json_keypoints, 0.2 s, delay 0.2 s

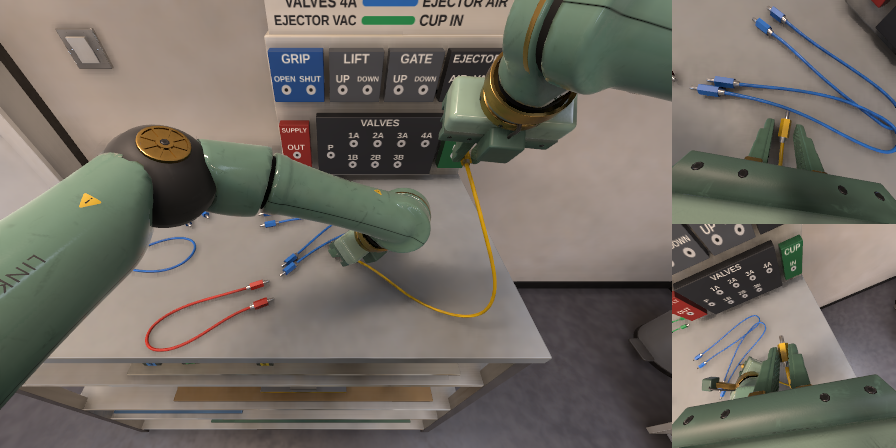R 516 -179 1081, 57 -10 -82, -18 -98 0, 13. L 552 -11 837, 43 40 -81, 69 -73 0, 28. Base. Head 0 46. Camera 184 0 1286, 69 0 -72, 0 -100 0
{"right": {"points": [448.2, -166.9, 1178.7, 519.2, -162.8, 1080.6, 513.0, -195.7, 1080.5]}, "left": {"points": [500.3, -58.4, 934.2, 568.0, -28.0, 836.9, 535.3, 6.7, 836.8]}, "base": [0.0, 0.0, 0.000], "head": [0.000, 0.803]}

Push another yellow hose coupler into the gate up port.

{"right": {"points": [448.1, -166.8, 1178.8, 517.9, -169.3, 1080.7, 514.2, -189.0, 1080.6]}, "left": {"points": [499.5, -58.1, 934.7, 557.7, -17.7, 837.3, 544.0, -3.2, 837.2]}, "base": [0.0, 0.1, 0.000], "head": [0.000, 0.801]}
